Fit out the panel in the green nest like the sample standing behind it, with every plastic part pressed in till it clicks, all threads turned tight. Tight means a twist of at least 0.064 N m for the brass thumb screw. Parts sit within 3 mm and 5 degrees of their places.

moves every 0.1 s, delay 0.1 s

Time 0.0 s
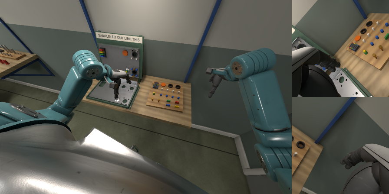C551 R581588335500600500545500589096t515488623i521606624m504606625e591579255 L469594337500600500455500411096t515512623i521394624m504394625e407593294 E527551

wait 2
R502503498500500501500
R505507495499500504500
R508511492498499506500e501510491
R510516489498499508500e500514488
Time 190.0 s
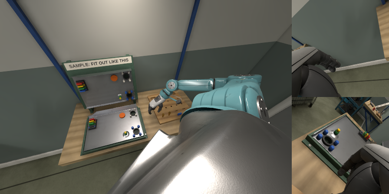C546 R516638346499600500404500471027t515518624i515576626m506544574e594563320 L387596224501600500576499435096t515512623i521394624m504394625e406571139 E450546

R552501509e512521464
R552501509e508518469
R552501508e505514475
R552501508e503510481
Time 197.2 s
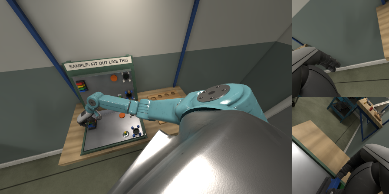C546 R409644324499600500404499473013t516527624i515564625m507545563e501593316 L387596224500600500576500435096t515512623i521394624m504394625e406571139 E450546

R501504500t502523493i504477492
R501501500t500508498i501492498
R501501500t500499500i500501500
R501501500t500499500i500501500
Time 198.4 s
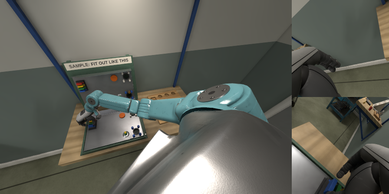C546 R410641324500600500404500473019t516522624i515570626m507543566e502593317 L387596224500600500576500435096t515512623i521394624m504394625e406571139 E450546

Rt499503500i500496500m500501505
Rt500508500i501490500
R499500500t500512500i501493500
Ri501493500
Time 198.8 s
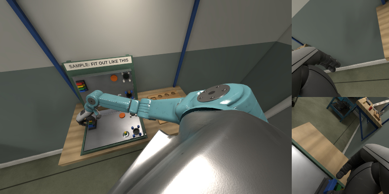C546 R410641324500600500404500473014t515526624i515566626m507544573e502593317 L387596224500600500576499435096t515512623i521394624m504394625e406571139 E450546

Rt500504500i500495500
Rt500501499i500495499
Rt501510497i502487496m500500498
Rt500501500i500500499m500500501
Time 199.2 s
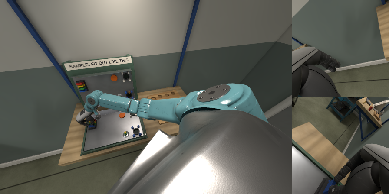C546 R410641324500600500404500473002t516534624i516559626m507544574e502593317 L387596224500600500576499435096t515512623i521394624m504394625e406571139 E450546

R500500501i499503501
hold
hold
R500501500i500501500
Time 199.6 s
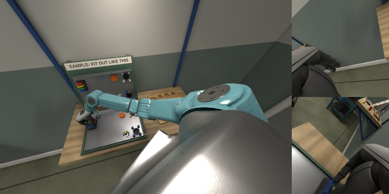C546 R410641324500600500404500473000t516536624i516559626m507544574e501593317 L387596224500600500576499435096t515512623i521394624m504394625e406571139 E450546

R500503500
R501505500
R502508500
R504513500
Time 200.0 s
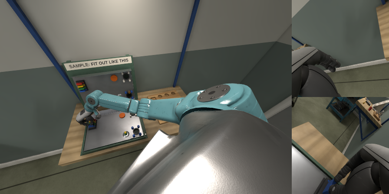C546 R409641325499600500404499473001t516535624i516559626m507544575e501593317 L387596224500600500576500435096t515512623i521394624m504394625e406571139 E450546

R505517500t499500500i500499500
R507520501
R508523501
R507521501
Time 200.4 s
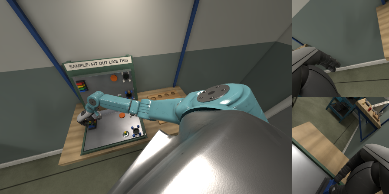C546 R410642325498600500404498473001t515537624i515560626m507544575e502594317 L387596224500600500576500435096t515512623i521394624m504394625e406571139 E450546

Rt500498501
Rt500496502i501495499
hold
R505519500t500495502i501494498
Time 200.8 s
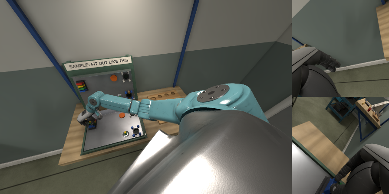C546 R410642325498600500404498474000t515538623i515562626m507544575e502594317 L387596224500600500576500435096t515512623i521394624m504394625e405571139 E450546

R501511500i501493498
R498502500t500494503
R498498501t500494503i501492498
R499495504
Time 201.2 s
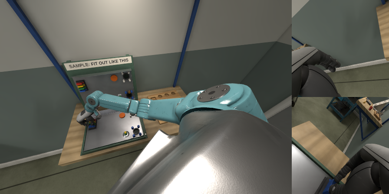C546 R410642324500600500404500473001t515535625i516558625m507544575e502593317 L387596224501600500576499435096t515512623i521394624m504394625e406571139 E450546

R498495514t500498500i500500499
R495498522t500502499i499503501
R495503518t500503498i499504501
R498505508
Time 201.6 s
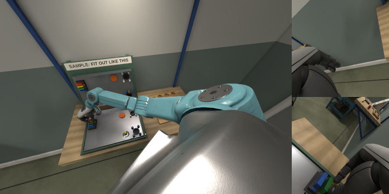C546 R408641331500600500404500473002t515533626i516557625m507544575e499590318 L387596224500600500576500435096t515512623i521394624m504394625e406571139 E450546

R500505502
R500506500
R502509500
R505514500i500502501
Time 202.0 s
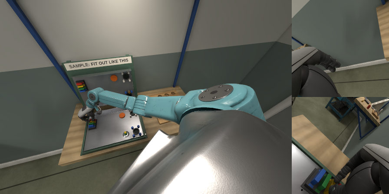C546 R407642332499600500404499473000t515535624i516557625m507544575e497589318 L387596224500600500576500435096t515512623i521394624m504394625e406571139 E450546

R508518501
R509521501t500501500
R508522501i499504502
R508522501
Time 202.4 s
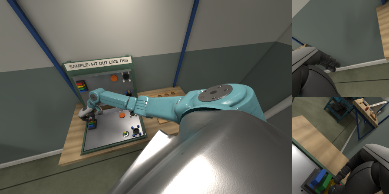C546 R407642332496600500404496474001t515534624i516556625m507544575e498590319 L387596224500600500576500435096t515512623i521394624m504394625e406571139 E450546

Rt500502500i499505502
Ri499506502
Ri499507502
R508523502
R507523503i499507502
Ri499508502
Rt499502499
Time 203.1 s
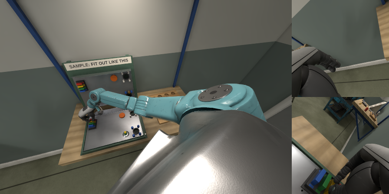C546 R407642333496600500404496473000t515535625i516556625m507544575e498590319 L387596224500600500576500435096t515512623i521394624m504394625e405571140 E450546

Ri498509502
hold
R507521502t500500499i498512502
R504512502t500495499i498517501
R500501502t500494499i498518501
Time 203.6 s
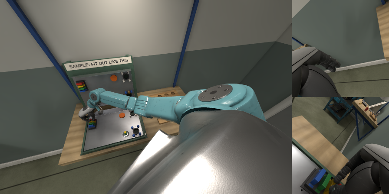C546 R407642333496600499404496473000t515535624i516557625m507544575e498590319 L387596224500600500576500435096t515512623i521394624m504394625e405571140 E450546

R498490501t500495500i497518502
R498480500t500498501i498510502
R499476500i500495500
R500479500i501490499
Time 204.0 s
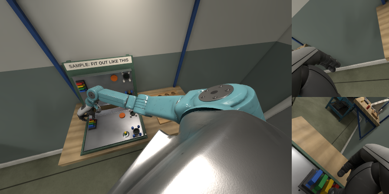C546 R408638332500600500404500473015t515529624i514575626m507544575e498588319 L387596224500600500576499435096t515512623i521394624m504394625e406571139 E450546

R500488500i501491499
R500496500
hold
Ri500499500
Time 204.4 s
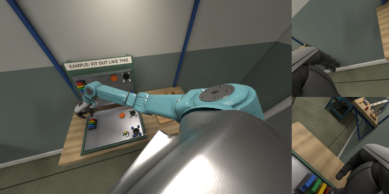C546 R408632333500600500404500473010t515529624i515565626m507544575e498587321 L387596224500600500576499435096t515512623i521394624m504394625e406571139 E450546

hold
Rt500496501i500506501m499500504
Rt500483502i500519502m498505522
Rt500469501i505531501m498526543
Rt500465498i505532498m501550544
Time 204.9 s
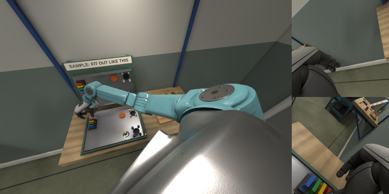C546 R408632333500600500404500473039t515513627i517584628m505549600e498587321 L387596224500600500576499435096t515512623i521394624m504394625e406571139 E450546

Rt501475496i504522496m502550526
Ri503510497m501537507
Ri504504499m500519500
Rm500509499
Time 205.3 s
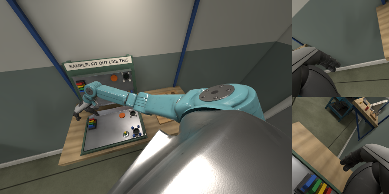C546 R408632333500600500404500473096t515489623i522605624m506603626e498587321 L387596224500600500576499435096t515512623i521394624m504394625e406571139 E450546

Rt500499500
R505500501t500510501i500493501m500496499
R517500502t500516502i500488501m500490500
R531501504t500516501i500488500m500488500
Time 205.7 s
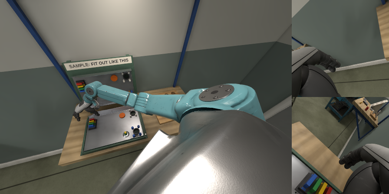C546 R409632333500600500404500473093t516494624i524601625m506603625e499588321 L387596224500600500576499435096t515512623i521394624m504394625e406571139 E450546

R544501506t499513500i500489500m500487500
R551500507t499511500i500488500m500488500
R552500507t500512500i500488500m500488500
R552501506t500512500i500488500m500488500
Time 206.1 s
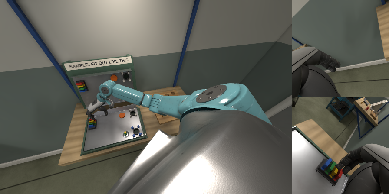C546 R428632335499600500404500474060t515511625i524585625m506587625e516594325 L387596224501600500576499435096t515512623i521394624m504394625e406571139 E450546

R552501506499499499500t500510500i500488500m500488500
R553500507t500508500i500493500m500488500
R552500507500499500500t500502500i500495500m500495500
R552500507t500502500i500497500m500496500
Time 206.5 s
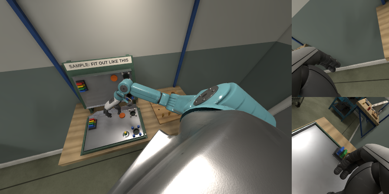C546 R451632338500600500404500473035t515523625i524572625m506572625e538595327 L387596224501600500576499435096t515512623i521394624m504394625e406571139 E450546

R552500507t501505498i500496499m500498499
R552501507t500501500i500499500m500499500
R552501506t500505499i500497499m500497499
R552500506500499499500t500498501i500500501m500500501
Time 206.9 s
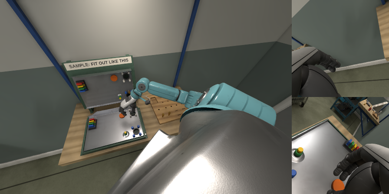C546 R474632341499600500404499472029t515525624i524569625m506570625e561590327 L387596224501600500576499435096t515512623i521394624m504394625e406571139 E450546

R552500507
R552501507
R552501506t500499500e538475485
R552501506m500499500e533483479
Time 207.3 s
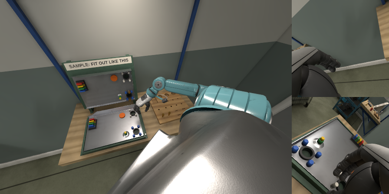C546 R496632344499600501404500471030t515524625i524569626m506570626e581578324 L387596224501600500576499435096t515512623i521394624m504394625e406571139 E450546

R553501506499499499500e528491474
R553502506
R552505506
R546510505
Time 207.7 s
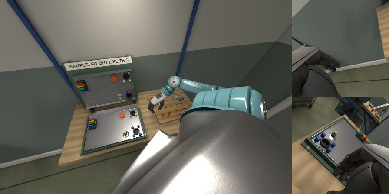C546 R518632346499600500404499471030t515524624i524569626m506569626e593573313 L387596224500600500576500435096t515512623i521394624m504394625e406571139 E450546

R529518503
R513521501
R504513501
hold
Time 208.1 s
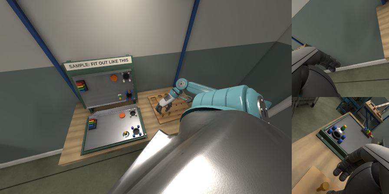C546 R529639348500600500404500471030t515524624i524569626m506569626e596575306 L387596224500600500576499435096t515512623i521394624m504394625e406571139 E450546

hold
R502510496t500502500i500496500m500498500
R503518493t500505500i500493500m500494500
R502517494i500493500
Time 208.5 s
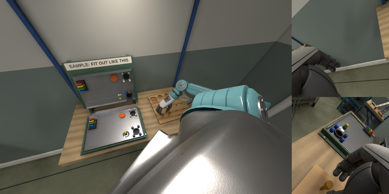C546 R530642347500600500404500471028t515525624i524567626m506568626e596576306 L387596224500600500576499435096t515512623i521394624m504394625e406571139 E450546

R501511498t500505500i500493499m500494499
Rt500504500i500493499m500494499
Rt500504500i500494500m500495500
Rt500504500i500495500m500496500
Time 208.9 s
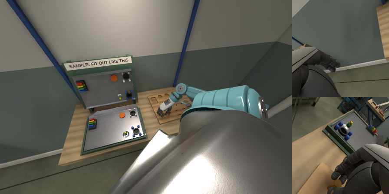C546 R530646346500600500404500471013t516531624i524558625m506560625e596578304 L387596224500600500576499435096t515512623i521394624m504394625e406571139 E450546

R500499500t500505500i500495500m500495500
R500492500t500503499i500498499m500499499
R498483499t500509497i499496498m500497498
R489477495t501515495i498494497m500494497
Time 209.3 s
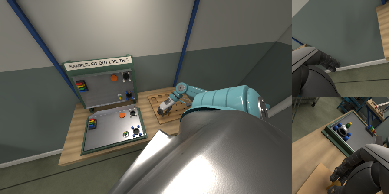C546 R530643346500600500404500471009t515532625i524555626m506558625e596577304 L387596224500600500576499435096t515512623i521394624m504394625e406571139 E450546

R477476491t501516495m500493497
R465484487500500501500i498493497m499492496e495496514
R456494483
R452499481t502514495
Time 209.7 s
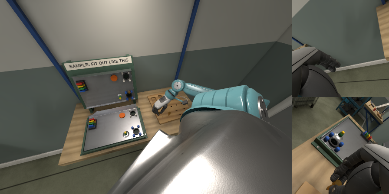C546 R518636341500600500404500471007t515534624i523554625m506558625e596575307 L387596224500600500576499435096t515512623i521394624m504394625e406571139 E450546

R451500481499500502500m500492497
R451500481
R451500481500500502500
R452501481500500502500e468527510
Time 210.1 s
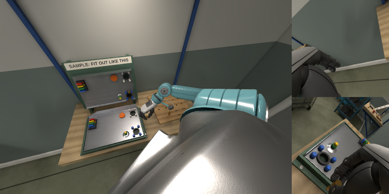C546 R498636333499600499404498471007t515534624i523554625m506558625e588577317 L387596224500600500576499435096t515512623i521394624m504394625e406571139 E450546

R455503482e466531503
R471511488
R489519496
R499515499
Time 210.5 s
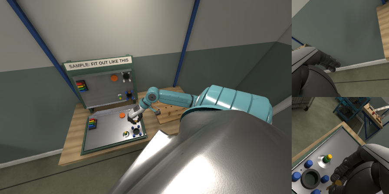C546 R482640327497600499404497471007t515534624i523554625m506558625e575589319 L387596224500600500576499435096t515512623i521394624m504394625e406571139 E450546

hold
R500501500
hold
hold
R499503500
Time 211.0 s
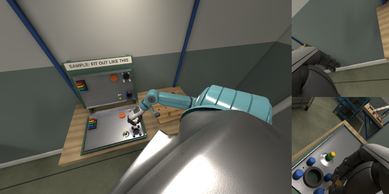C546 R482642327497600499404497471007t515534624i523554625m506558625e574590318 L387596224500600500576499435096t515512623i521394624m504394625e406571139 E450546

R499506499
R499507499
R500506500
hold
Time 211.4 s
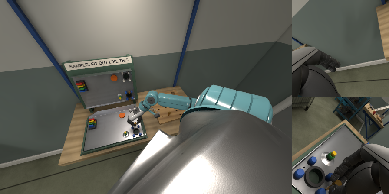C546 R482644327497600499404497471007t515534624i523554625m506558625e574591318 L387596224500600500576499435096t515512623i521394624m504394625e406571139 E450546

R501502500
hold
hold
R500499500
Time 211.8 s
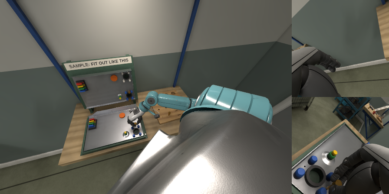C546 R482644327497600499404497471007t515534624i523554625m506558625e574591317 L387596224500600500576500435096t515512623i521394624m504394625e406571139 E450546

R500496500
R500493500
R500492500
R500496500i499494498m499491496
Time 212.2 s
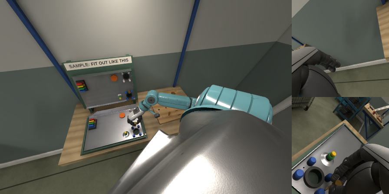C546 R482642327497600499404497471007t515534624i523554625m506558625e574590318 L387596224500600500576499435096t515512623i521394624m504394625e406571139 E450546

R500500500
hold
R500501500
hold
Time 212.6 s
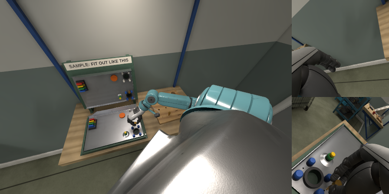C546 R482642327497600499404497471007t515534624i524554625m506558625e574590318 L387596224500600500576499435096t515512623i521394624m504394625e406571139 E450546

hold
R500502500
R501504499
R501506499
R501506500
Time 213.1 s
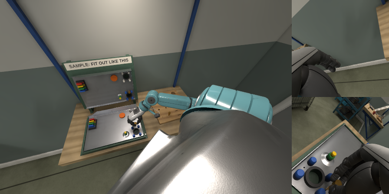C546 R482644326497600499404497471007t515534624i524554625m506558625e574591318 L387596224500600500576499435096t515512623i521394624m504394625e406571139 E450546

R500504500
R500502500
hold
hold
R500501500499522500500t502516495i498492497m500490495e507510479
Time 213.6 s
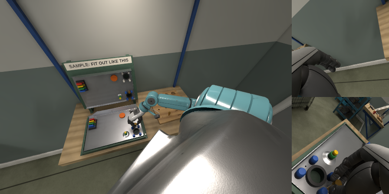C546 R482645326497600499404497471006t516535624i524554625m506558625e574591317 L387596224500600500576499435096t515512623i521394624m504394625e406571139 E450546

R499501499499545500500
R500501498499555500500e499537434
R500501499498556500500
R500501499498557499500
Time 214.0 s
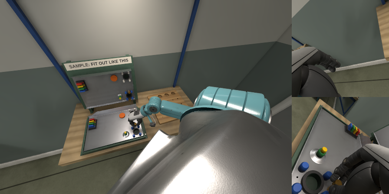C546 R482645326497600499402497522006t515535624i524554625m506558625e575600301 L387596224500600500576499435096t515512623i521394624m504394625e406571139 E450546

R500501499498557499500e456529430
R500501498498557499500e458518457
R500501498498556499500e462512486
R500501499498556499500e461510505
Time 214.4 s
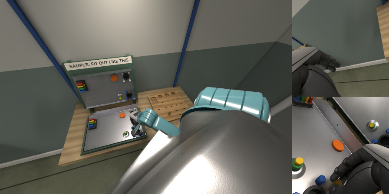C546 R482645326496600499451499587006t515535624i524554625m506558625e560612275 L387596224500600500576500435096t515512623i521394624m504394625e406571139 E450546

R500501500498556499500e454509507
R500501500498557499500e444506495
R499500499498553499500e443502492
R499500498499533499500
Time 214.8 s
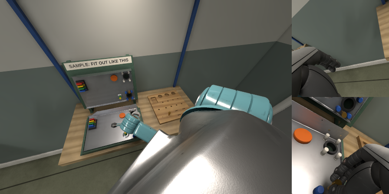C546 R482645327496600499540503591006t515535624i524554625m506558625e535616274 L387596224500600500576500435096t515512623i521394624m504394625e406571139 E450546

hold
hold
hold
Rt502512496i498493498m500492496
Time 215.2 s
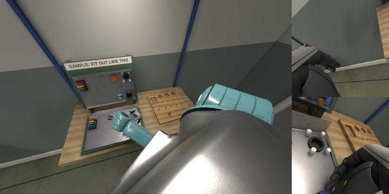C546 R481645326497600499557502582007t516535624i524555626m507559625e531616273 L387596224500600500576499435096t515512623i521394624m504394625e406571139 E450546

Rt501504499i499498499m500497499
Rt500499500i500501500m500501500
R499501499500498500500t500499500
R500501499500497500500t500498500i500501500m500501500
R500501499500493500500t500497500i500502500m500502500
R500501500500476500500t500494500i500507500m500505500e527500509
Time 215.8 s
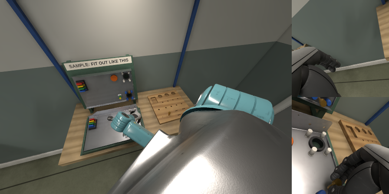C546 R481645326497600500555502584011t516533624i524557626m506561626e532616274 L387596224500600500576499435096t515512623i521394624m504394625e406571139 E450546

R500500500501458500500i500510499m500506499
R501500500501449501500i499508499e560493525
R501500500501447501500i499503500m500501500
R500500500502447501500e560478541
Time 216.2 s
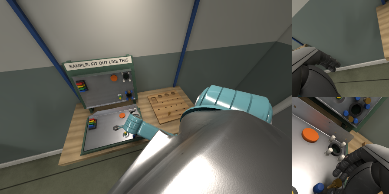C546 R482645326497600499487501599024t516528624i524567625m506567625e556613284 L387596224501600500576499435096t515512623i521394624m504394625e406571139 E450546

R500499500502447501500i500499500
R501499500501447501500
R501499500501447501500
R500500501501447501500
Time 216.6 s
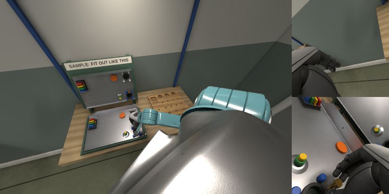C546 R482645326498600500427499568023t516528624i524566625m506566625e572603300 L387595224500600500576500435096t515512623i521394624m504394625e406571139 E450546

R499500501500448501500
R500499502500452501500
R501498503501456501500
R501499504501459501500
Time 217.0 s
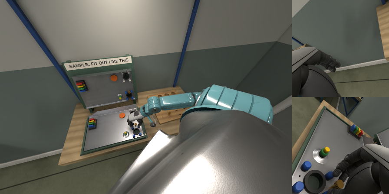C546 R482645325498600499400498493023t516528624i524566625m506566625e576576329 L387595224500600500576499435096t515512623i521394624m504394625e406571139 E450546

R500499504501460501500
R499499503501461501500
R498499501500456501500
R499499501501450501500
